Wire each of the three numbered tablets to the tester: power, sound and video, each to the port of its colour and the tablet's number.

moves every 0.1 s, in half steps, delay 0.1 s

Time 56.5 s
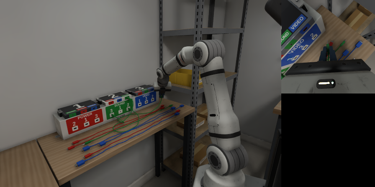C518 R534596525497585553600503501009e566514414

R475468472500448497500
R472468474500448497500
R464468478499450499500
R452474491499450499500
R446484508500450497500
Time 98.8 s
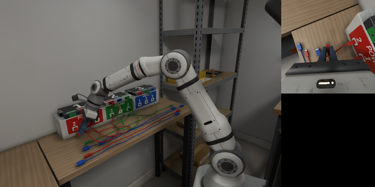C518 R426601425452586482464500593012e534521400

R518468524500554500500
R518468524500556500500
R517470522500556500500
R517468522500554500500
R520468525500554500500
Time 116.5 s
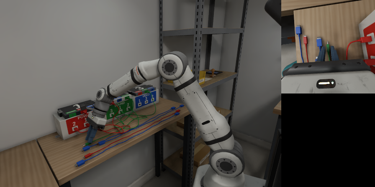C518 R433614424461587469437499578018e531523405

R500512500
hold
hold
R500502500499500499482
hold
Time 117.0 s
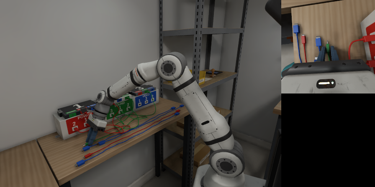C518 R433616424460586469438499578018e530524405

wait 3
R501502499
hold
hold
R516480512500502500500
R533458525500508500500
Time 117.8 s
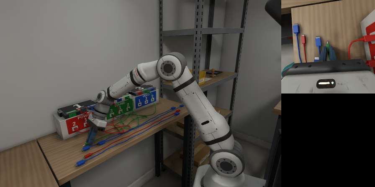C518 R433616424460586469438500578009e530524405

R535442530500526500500
R528444529500546500500
R520448525500554500500
R512448519501554499500
R498452510501554499500
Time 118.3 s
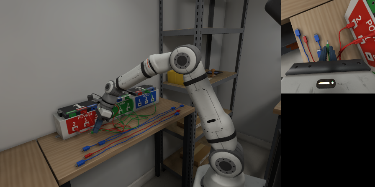C518 R441603432453586482464500593009e543517401

R488454505500554500500
R477460499500554500500
R471466494500554500500
R467470489500556500500
R464474489500556500500
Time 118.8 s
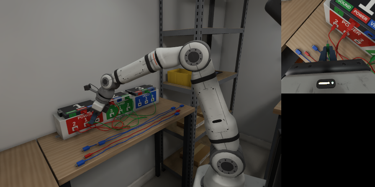C518 R437592432450586507513499599009e548514394

R459478493500556500500
R455482497500556500500
R450486510501556501500
R449494521501552501500
R456504531500538500500
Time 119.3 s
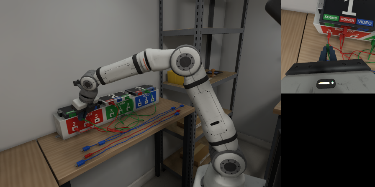C518 R425586432460586531561499579009e537518391

R464510532500522500500
R482508522
R495502507
R500498500500502503500
hold
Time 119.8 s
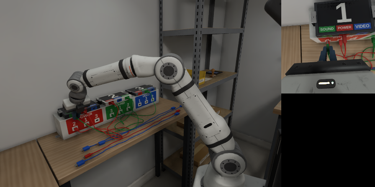C518 R418587438467586538575499566009e526524394

R500500500500500500500
hold
hold
hold
R497500503
R493500507501500501500
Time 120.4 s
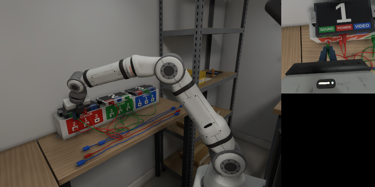C518 R417587438467586539576500566009e526524394

R492500509503500503500
R492500509
R492500509
R494500508
R495500507
